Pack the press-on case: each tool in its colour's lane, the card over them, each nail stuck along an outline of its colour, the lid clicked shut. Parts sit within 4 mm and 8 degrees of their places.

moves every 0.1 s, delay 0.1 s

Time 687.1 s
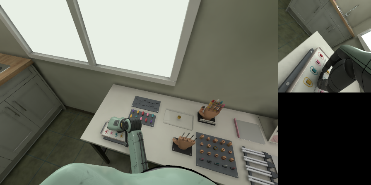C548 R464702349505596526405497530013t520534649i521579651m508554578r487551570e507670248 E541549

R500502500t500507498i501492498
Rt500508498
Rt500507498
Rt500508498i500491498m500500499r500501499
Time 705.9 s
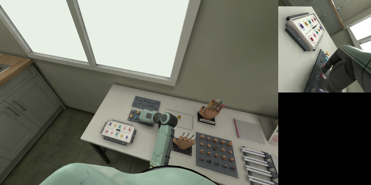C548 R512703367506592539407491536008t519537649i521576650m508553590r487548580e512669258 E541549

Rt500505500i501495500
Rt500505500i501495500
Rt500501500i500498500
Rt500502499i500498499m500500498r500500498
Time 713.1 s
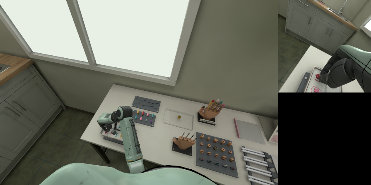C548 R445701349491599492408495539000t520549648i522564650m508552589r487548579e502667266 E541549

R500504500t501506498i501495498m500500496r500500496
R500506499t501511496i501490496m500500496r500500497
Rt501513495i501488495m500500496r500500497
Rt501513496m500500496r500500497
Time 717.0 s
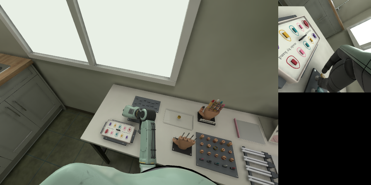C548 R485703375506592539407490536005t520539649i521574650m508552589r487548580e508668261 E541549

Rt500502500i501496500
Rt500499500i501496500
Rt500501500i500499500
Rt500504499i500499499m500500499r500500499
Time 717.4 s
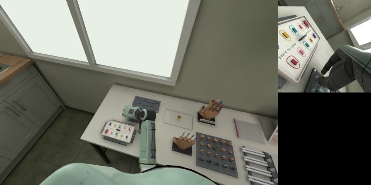C548 R485703375506592539407490536001t519541649i522570650m507552589r487548580e508668261 E541549

Rm500500497r500501497
Rt500505499i500498500
Ri500498500m500500497r500501497
hold
Ri500497499m500500498
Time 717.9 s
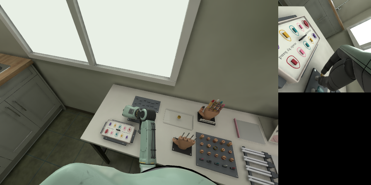C548 R485703375506592539407490536000t519542649i522570651m508552586r487549576e508668261 E541549

Rt500503499i500498499m500500499
Rt500501500i500499500m500500501
Rt500499500i500501500m500500501
Ri500501500
Rt500499500i500502500
Rt500499500
Rt500497500i499504500
Rt500497500
Rm500500501r500500501
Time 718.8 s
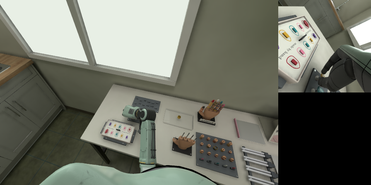C548 R485703375506592539407490536004t519539649i521573650m508552586r487549576e508668261 E541549

Ri500501500m500500502r500499502
Rm500500502r500499503
R500501500t501500500m500500502
Rr500500502
Rm500500501
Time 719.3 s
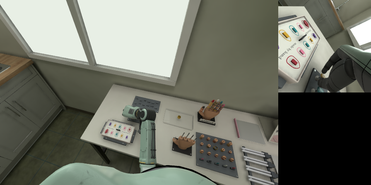C548 R485703375506592539407490536006t519538649i521575650m508552588r487548579e508668261 E541549

Rt500503500i500498500m500500501
Rt500507500i501495500
hold
Rt500506500i501494500
Rt500501499i500497500
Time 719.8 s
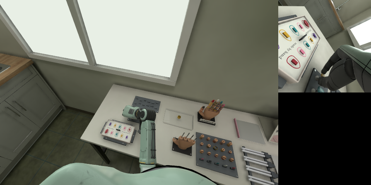C548 R485703375506592539407490536001t520542650i522571650m508552590r487548580e508668261 E541549

Rt500505498i500497499m500500499r500500499
Rm500500497r500500498
Rr500500497
Rm500500497
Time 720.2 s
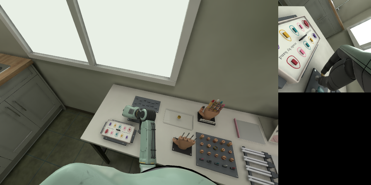C548 R485703375506592539407490536000t519543649i521571651m508552589r487548579e508668261 E541549

hold
hold
R500499500
R500498500t501503499m500500499r500501499
R500498500
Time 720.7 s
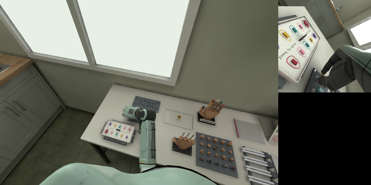C548 R485703375506592539407490536000t519543649i521571651m508553586r487548577e508668261 E541549

R500497500
R500496500
R500495500
R498492499497500500500
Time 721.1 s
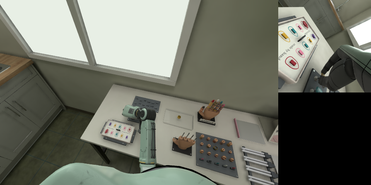C548 R485702375506592539407490536000t519543649i521571651m508553585r487549576e508668261 E541549

R494488497493500502500
R484489492488500503500
R472493484485499504500
R463496478484499505500
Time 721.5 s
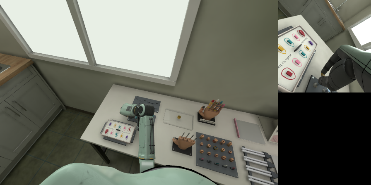C548 R479697371502596527407492537000t519543649i521571651m508553585r487549576e508667266 E541549

R458498475484500505500
R461501477484500505500
R468503481485500505500
R480504489488500504500
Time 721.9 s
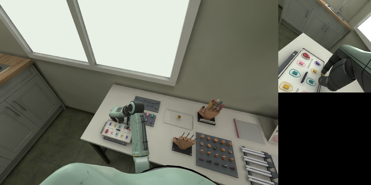C548 R462697360495600503408495538000t519543649i521571651m508553585r487549576e505667269 E541549

R490505495491500503500
R497504498495500502500
hold
hold
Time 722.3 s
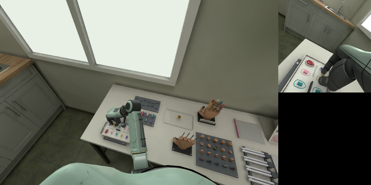C548 R457699357492599492408496539000t519543649i521571651m508553585r487549576e503666272 E541549

R500504500500499501500
R500508500
R501507500
R501505500
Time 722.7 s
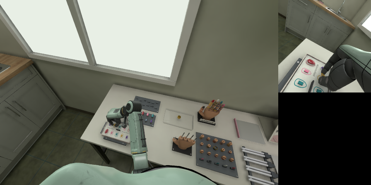C548 R457701357491599492408495538000t519543649i521571651m508553585r487549576e504666272 E541549

hold
Rt500502500
Rt500501500i500499500
Rt500499500i500501500
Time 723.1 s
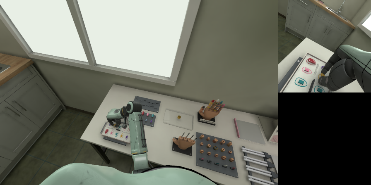C548 R458702357491599492408495538000t519542649i521571651m508553585r487549576e504666272 E541549

hold
Rt500499500i500501500
Rt500499500i500501500
Rt500497500i499503500
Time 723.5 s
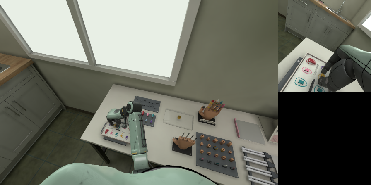C548 R458702357491599492408495538002t519541649i521572651m508553585r487549576e504666272 E541549

hold
Rm500500502r500500501
Rr500499503
Rm500500503
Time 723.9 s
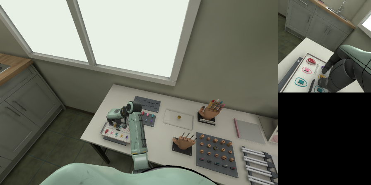C548 R458702357491599492408495538006t519539649i521574651m508553586r487549576e504666272 E541549

Rr500499503
Rm500500502
hold
Rm500500501
hold
R500498500
R500495500t500502500i500496500
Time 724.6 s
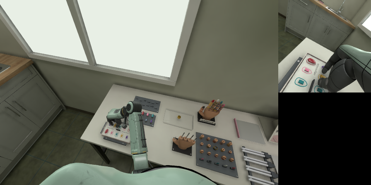C548 R458702357491599492408495538006t519539649i521575651m508553589r487548580e504666272 E541549

R500496504499501500500t500505500i501493500
R500498507t500505500
R501499505500501500500t501504499i501495498
R501500502t501508498i501492497m500500498r500501498
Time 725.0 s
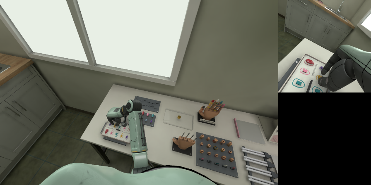C548 R458701359491599491408495539000t519542649i521569651m508553589r487548580e504665274 E541549

R500500500t500501500i500501500m500500501r500501500
Rt500499501i500502501m500500501r500500501
Rt500501501i500500501
Rt500504500i500497500
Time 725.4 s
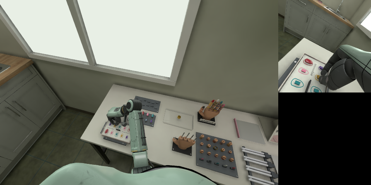C548 R458701360491599492408495540000t520545648i522567650m508552589r487549579e504665274 E541549

Rt500505500i500496500
Rt500501499i500498500
R500502500t500505498i501495498m500500498r500500498
R500505500t501510497i502490497m500499496r500500496
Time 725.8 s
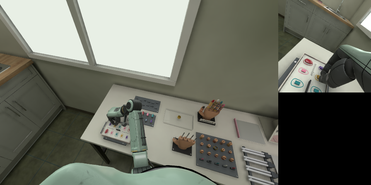C548 R458701359491599492408495540000t520548649i522565650m508553590r487548580e504665274 E541549

R500505500t501514496i502487496
R500504500t500506499i500495499m500500496r500500496
R500505500t501509497i501492497m500500496r500500497
R500506500t501513495i502488495m500500496r500500497
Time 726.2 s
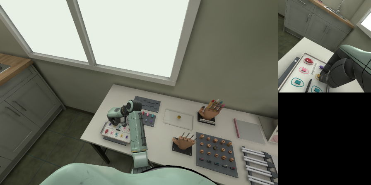C548 R458702360491599492408495539000t520549649i522563650m508552586r487548576e503665274 E541549

R500506500m500500496r500500497
Rt501513496m500500496r500501497
Rm500500496r500501497
Rm500500496r500501497
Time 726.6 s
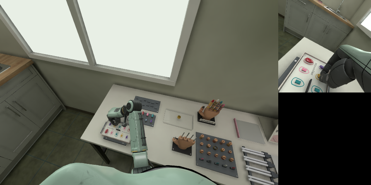C548 R457702360491599492408495539000t520550648i522563650m508552580r487549572e503665274 E541549

R500505500m500501497r500501497
R500500500501500499500
R501494500503500499500m500501499r500501499
R510489501507500498500t501506497i501493497m500500502r500500502
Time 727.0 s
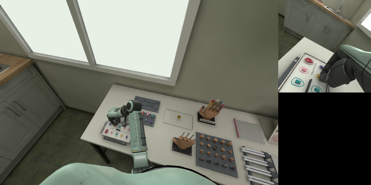C548 R458701360492599493408495539000t519550649i522564650m508553576r487550568e504666273 E541549

R521487503510500497500t501495499i500504499m500500505r500499506
R533490505511500497500t500488500i498511500m500500508r500498510
R542496507511500497500t500488501m500499506r500498508
R545500508511500496500m500500503r500499506
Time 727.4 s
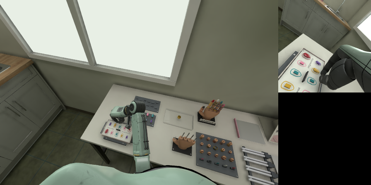C548 R467697362495600506408493539000t520546648i522567649m508553581r487549574e506667269 E541549

R545501509511500496500m500500503
R545501508511500496500
R544500508511500496500i500501500m500500503
R539501507511500496500m500500503
